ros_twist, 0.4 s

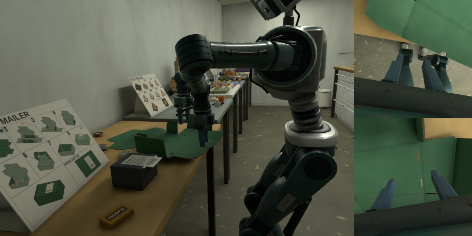R 481 -56 93, 0 0 -100, -12 -99 0, 68. L 324 166 67, 0 -10 -100, 1 -100 10, 38. Base. Camera 82 1056 393, 36 -90 -24, -93 -35 -6

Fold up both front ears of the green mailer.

right_twist: {linear: {x: 0.173, y: -0.084, z: -0.015}, angular: {x: 0.00, y: 0.00, z: -0.17}}
right_gripper: {position: 0.040}
left_twist: {linear: {x: 0.014, y: 0.015, z: 0.001}, angular: {x: -0.03, y: 0.00, z: 0.01}}
left_gripper: {position: 0.040}
cmd_vel: {linear: {x: 0.000, y: 0.000}, angular: {z: 0.000}}
